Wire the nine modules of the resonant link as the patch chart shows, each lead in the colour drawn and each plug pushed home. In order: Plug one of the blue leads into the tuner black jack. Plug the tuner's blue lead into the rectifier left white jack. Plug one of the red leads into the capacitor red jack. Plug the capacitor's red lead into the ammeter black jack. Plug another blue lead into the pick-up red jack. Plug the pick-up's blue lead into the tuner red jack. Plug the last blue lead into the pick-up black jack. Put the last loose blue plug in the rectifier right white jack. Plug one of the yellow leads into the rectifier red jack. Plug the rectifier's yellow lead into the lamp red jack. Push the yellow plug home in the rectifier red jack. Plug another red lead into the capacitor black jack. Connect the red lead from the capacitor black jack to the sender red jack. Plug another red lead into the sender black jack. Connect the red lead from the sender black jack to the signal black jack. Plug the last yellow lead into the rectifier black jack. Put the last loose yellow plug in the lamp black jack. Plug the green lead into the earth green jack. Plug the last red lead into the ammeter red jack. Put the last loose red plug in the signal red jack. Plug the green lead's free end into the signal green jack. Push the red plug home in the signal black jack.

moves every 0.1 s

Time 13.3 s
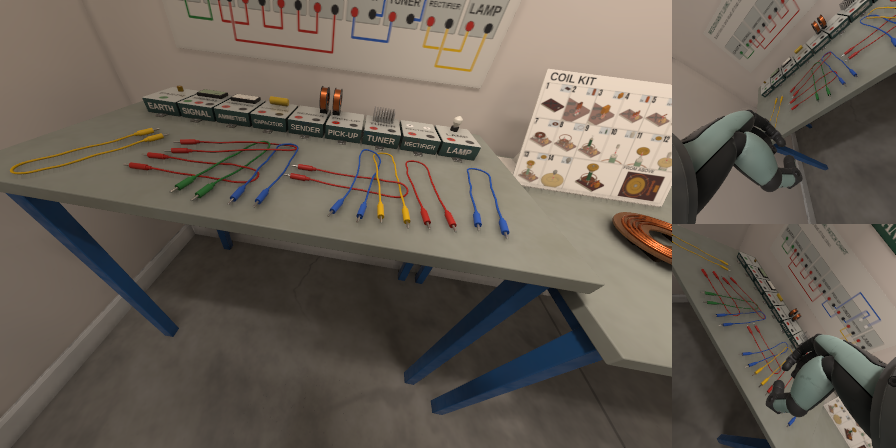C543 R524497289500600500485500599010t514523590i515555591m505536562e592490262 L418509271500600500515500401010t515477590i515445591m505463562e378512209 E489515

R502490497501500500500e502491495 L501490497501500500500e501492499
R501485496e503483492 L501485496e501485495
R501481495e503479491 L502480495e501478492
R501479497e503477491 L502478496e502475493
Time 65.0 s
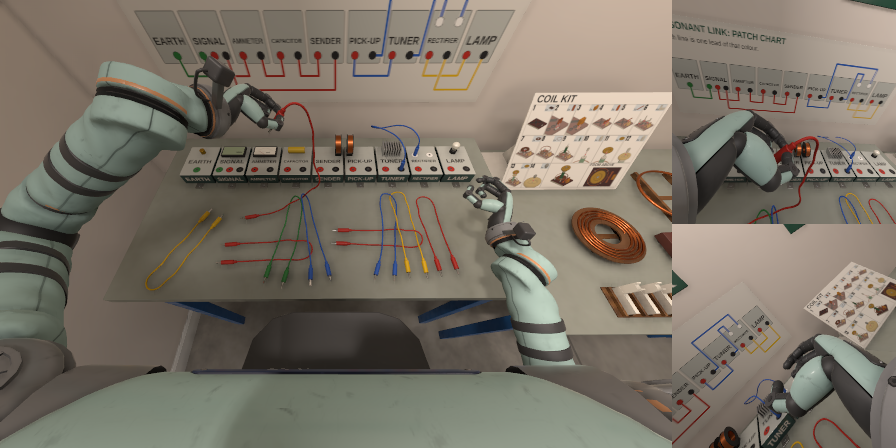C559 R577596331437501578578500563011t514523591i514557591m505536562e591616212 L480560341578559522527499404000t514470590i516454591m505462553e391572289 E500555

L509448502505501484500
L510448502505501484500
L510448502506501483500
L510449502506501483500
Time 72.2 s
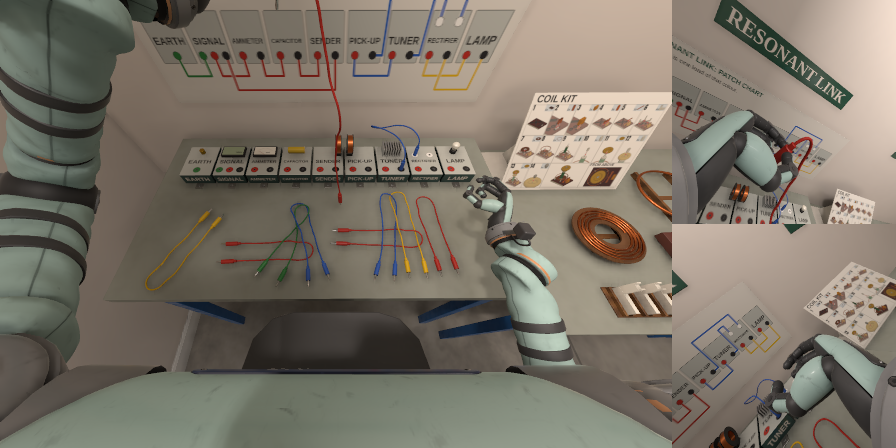C559 R577596331437501578578500563011t514523591i514557591m505536562e591616212 L488518344595517524525500403000t514470590i516454591m505462553e402564300 E500555

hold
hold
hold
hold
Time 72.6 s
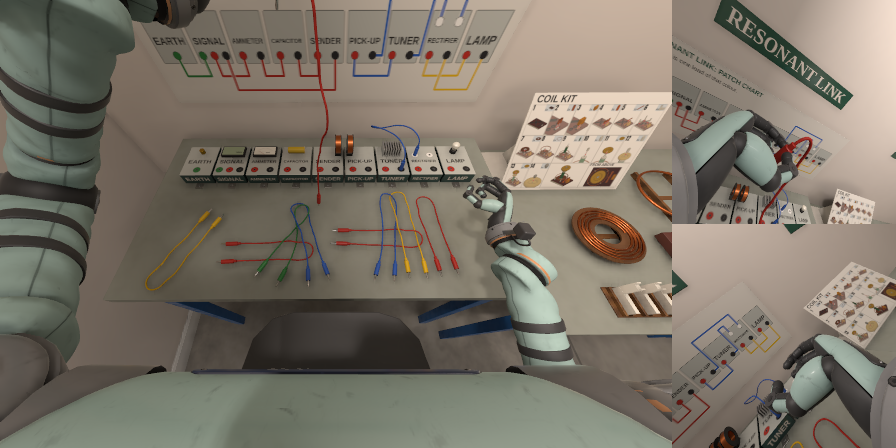C559 R577596331437501578578500563011t514523591i514557591m505536562e591616212 L488518344595517524525500403000t514470590i516454591m505462553e402564300 E500555

L493498498500499501500
L484499496499497503500e489497494
L471500494497495506500
L460500493496494508500
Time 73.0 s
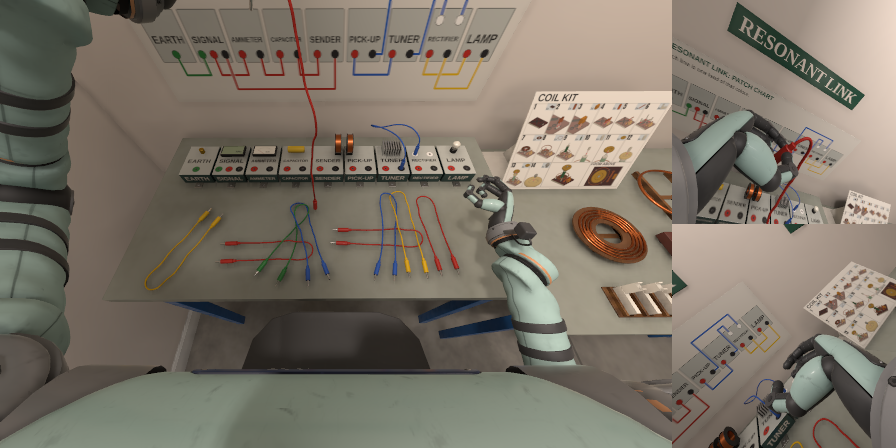C559 R577595331437501578578500563011t514523591i514557591m505536562e591616212 L479519342593524529530499405000t514470590i516454591m505462553e396561297 E500555

L452499492496493509500
L449500492496492510500
L450500492496491510500e471484466
L451500492495491510500e475486466
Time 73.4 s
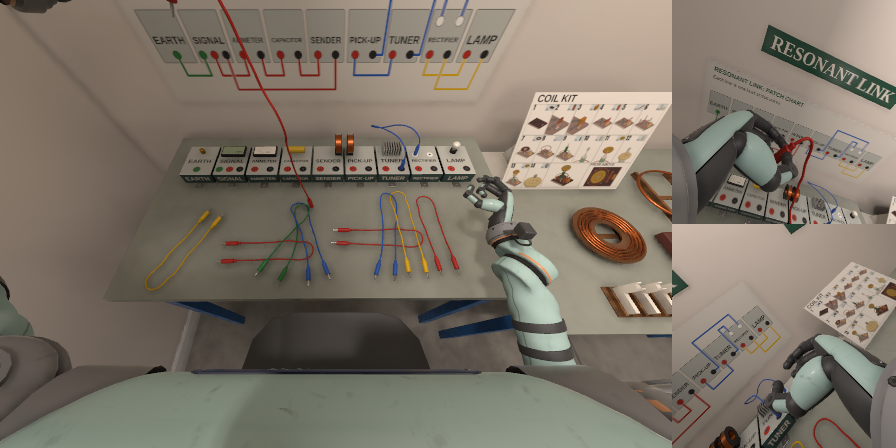C559 R577595331437501578578500563011t514523591i514557591m505536562e592616212 L457520340584539538542499409000t514470590i516454591m505462553e381554283 E500555

L451500492495492510500e478489466
L451501493495492510500e481490466
L454503494496492509500e485494469
L460507495497493508500e490502476
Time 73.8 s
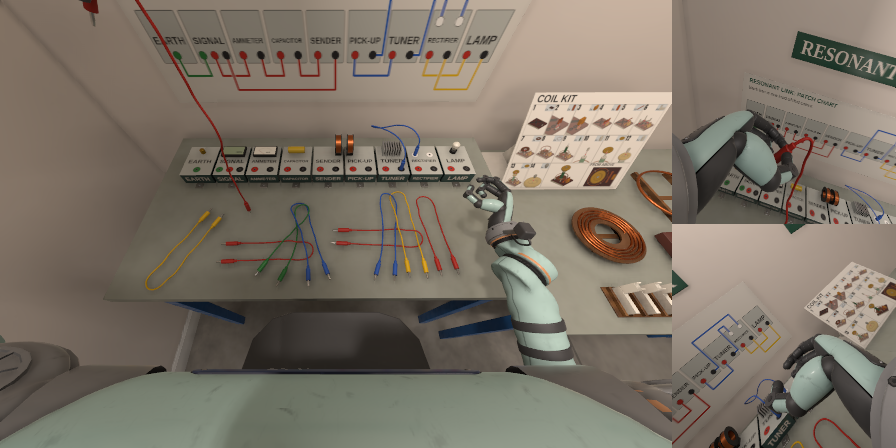C559 R577595331437501578578500563011t514523591i514557591m505536562e592616212 L435522338573552545552500415000t514470590i516454591m505462553e373551268 E500555

L474520500498495505500
L489531505499497501500
L502540508501499498500e506543498
L509546510503500497500e513553501
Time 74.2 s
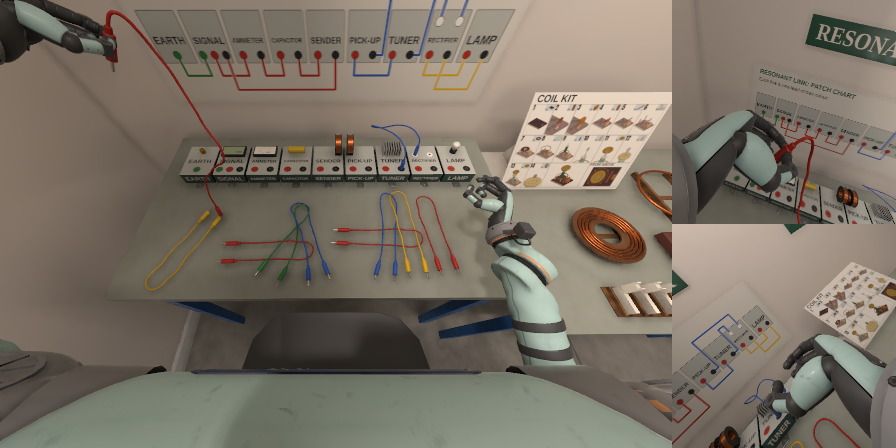C559 R577596331437501578578500563011t514523591i514557591m505536562e592616213 L432537341571552547555500417000t514470590i516454591m505462553e373563264 E500555

L512547511503500496500e518556500
L515547511503501495500e523555498
L517545514504501494500e528553497
L519543517504501494500e532550497
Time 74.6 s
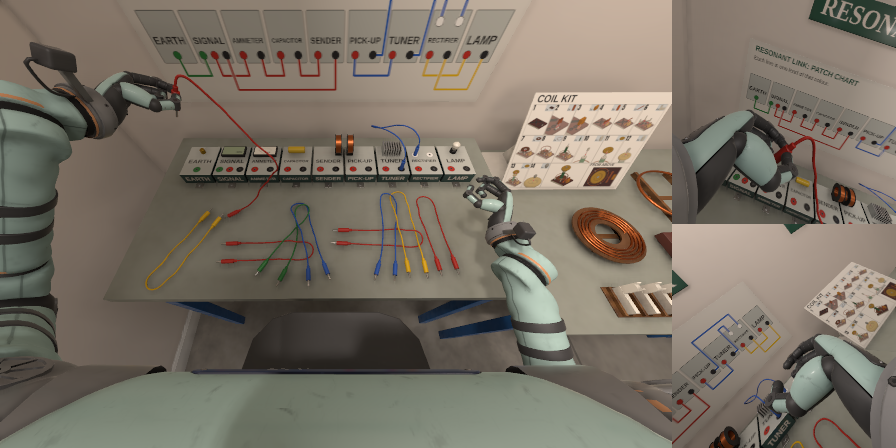C559 R577596331437501578578500563011t514523591i514557591m505536562e591616212 L438558347576543549554500416000t514470590i516454591m505462553e383588263 E500555

L522542519504501493500
L523541520505501493500
L523540520505501493500
L522540520505501492500
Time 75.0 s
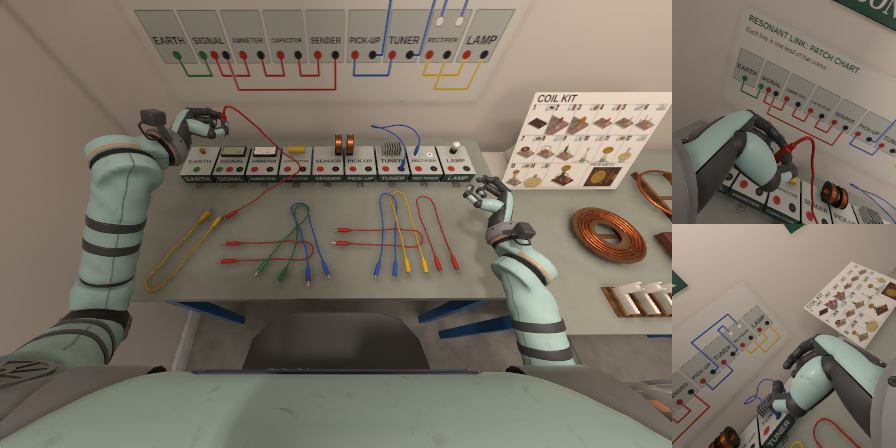C559 R577596331437501578578500563011t514523591i514557591m505536562e591616212 L448576356581531549552500415000t514470590i516454591m505462553e398606261 E500555

L523540521505501492500
L523540522505501493500
L523539522505501493500
L524538523504501493500
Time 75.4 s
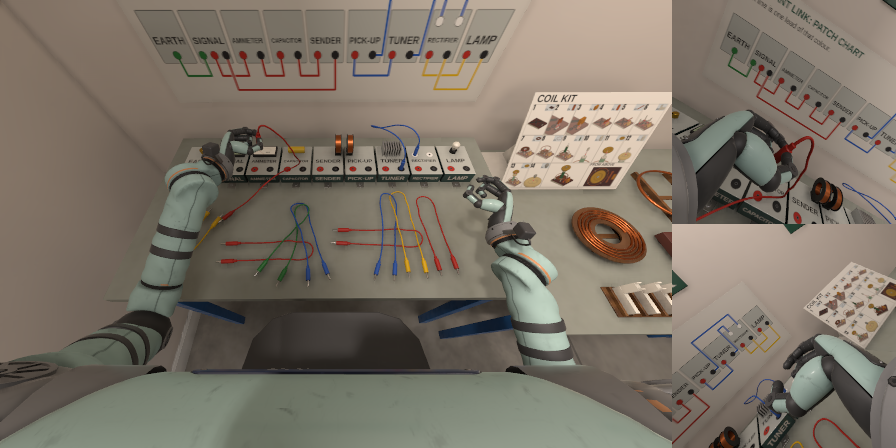C559 R577596331437501578578500563011t514523591i514557591m505536562e591616212 L458592365585520549550500414000t514470590i516454591m505462553e412615259 E500555

L522535523504501494500
L518533521503500494500
L511530517502500496500
L504527515
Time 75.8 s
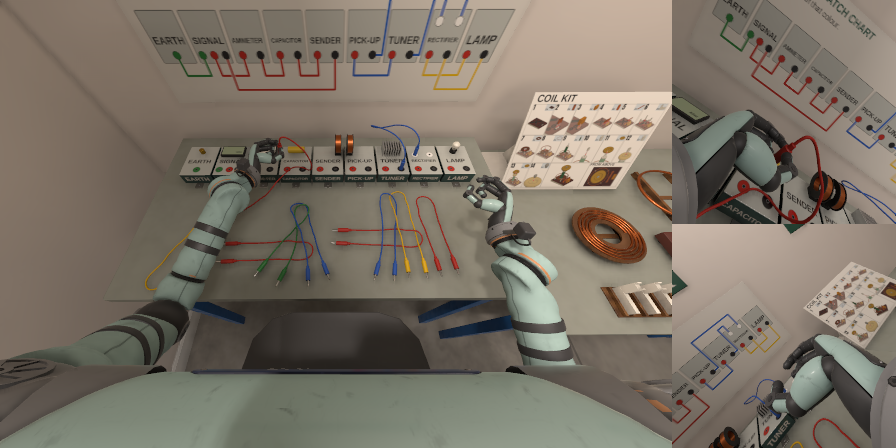C559 R577596331437501578578500563011t514523591i514557591m505536562e591616212 L467609375587511549549501413000t514470589i516454591m505462553e418616263 E500555

L500526513
L499524511
L499522510
L499520510
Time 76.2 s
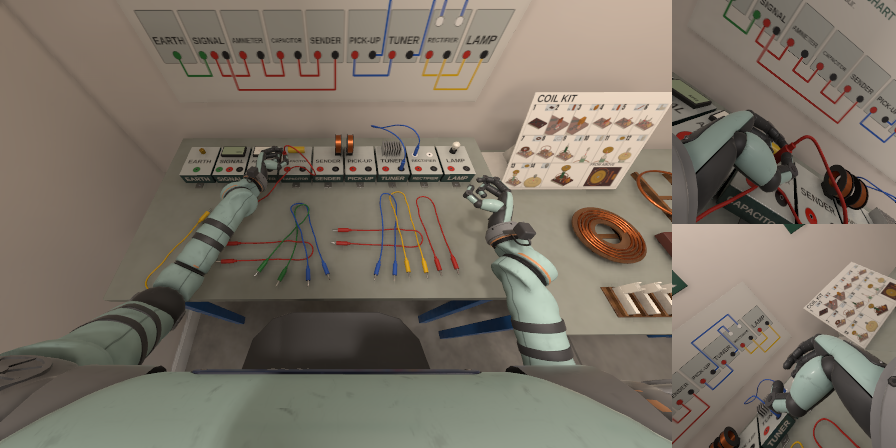C559 R577596331437501578578500563011t514523591i514557591m505536562e591616212 L467620380587511549549501413000t514470589i516454591m505462553e417613269 E500555

L499515507
L499509504
L499503501
hold
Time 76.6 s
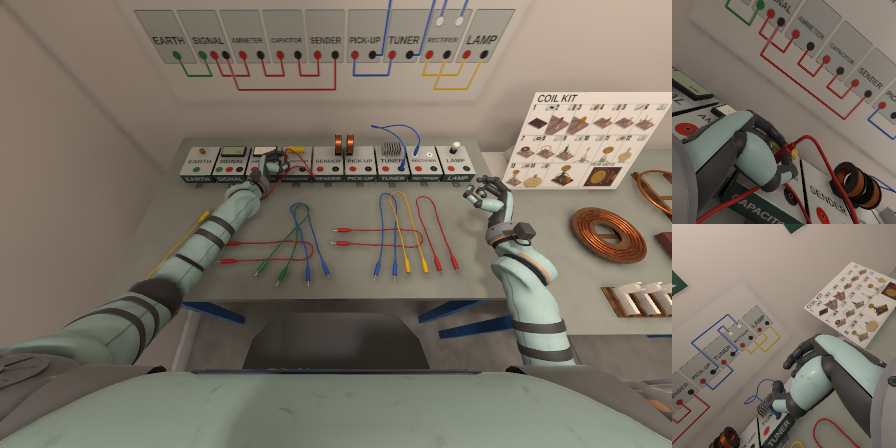C559 R577596331437501578578500563011t514523591i514557591m505536562e591616212 L467624382587511549549500413000t514470589i516454591m505462553e416610272 E500555

L500498499
hold
hold
L501500497
L501502495
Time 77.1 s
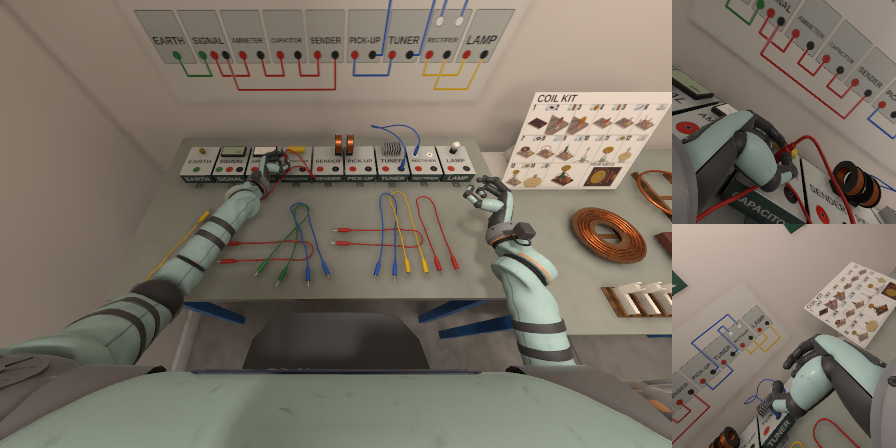C559 R577596331437501578578500563011t514523591i514557591m505536562e591616212 L467624381587511549549500413000t514470589i516454591m505462553e416611272 E500555

L501504496
L501505497
L501504498
L500503499
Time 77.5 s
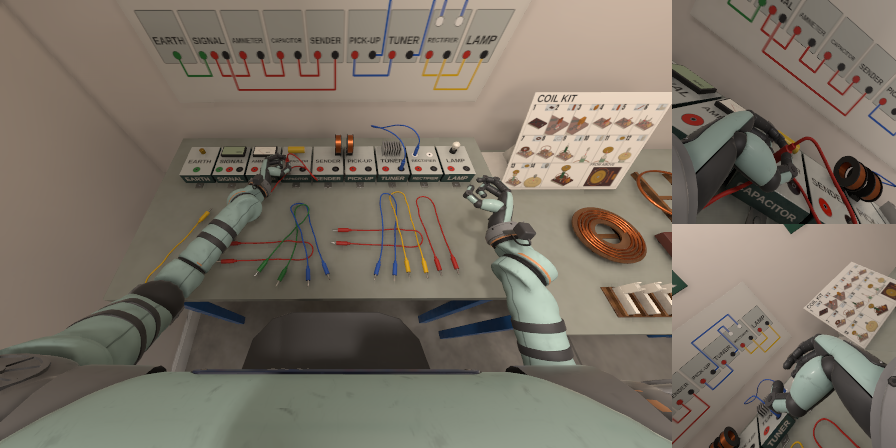C559 R577596331437501578578500563011t514523591i514557591m505536562e591616212 L467627381587511549549500413000t513470589i516454591m505462553e416611271 E500555

L499501499
hold
hold
hold
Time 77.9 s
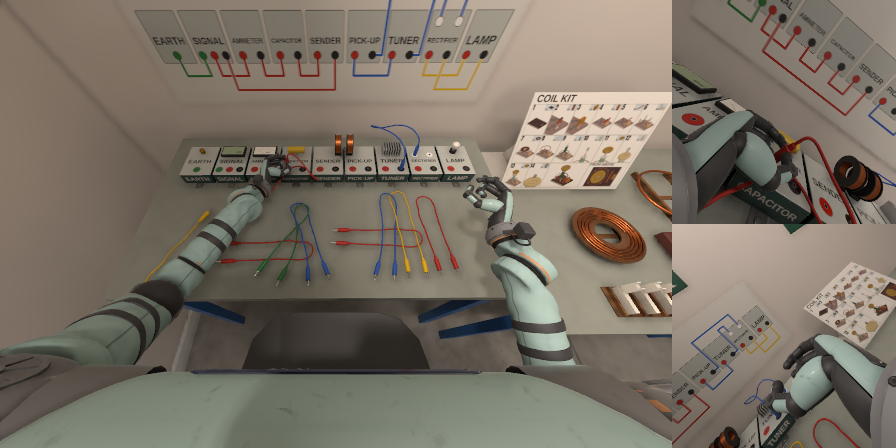C559 R577596331437501578578500563011t514523591i514557591m505536562e591616212 L467627381587511549549501413000t513470589i516454591m505462553e416611272 E500555

L499501500498500503500
L497502501496500506500
L495504501495500508500t506479487i505520484
L495506501494500509500
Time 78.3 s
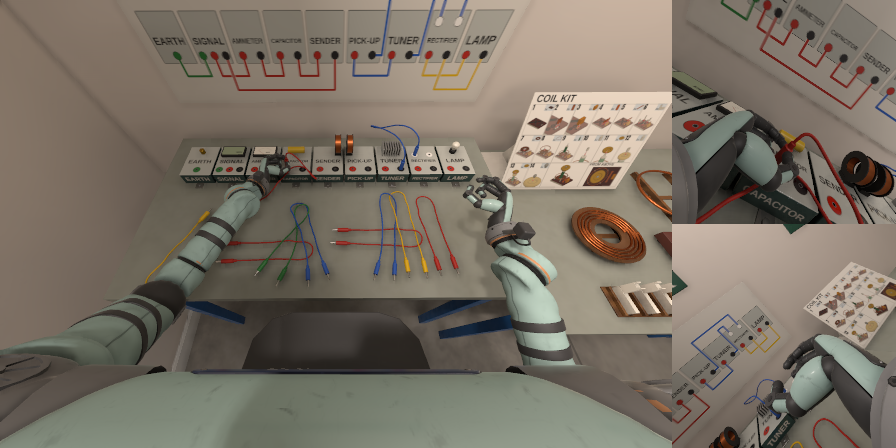C559 R577596332437500578578500563011t514523591i514557591m505536562e591616213 L466628382585522548549501413000t515470589i516454591m505462553e417611272 E500555

L496508500496500507500
L497509500498500504500
L499510499
L499511498t501480489
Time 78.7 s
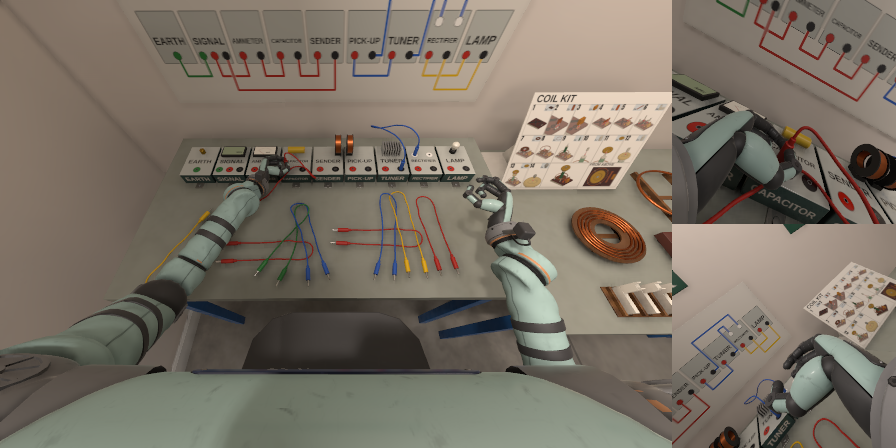C559 R577596332437500578578500563011t514523591i514557591m505536562e591616213 L465630382584527547549501413000t519470589i516453592m505462553e417611272 E500555

L499511498
L500511499t499480488
L500508499
hold
hold
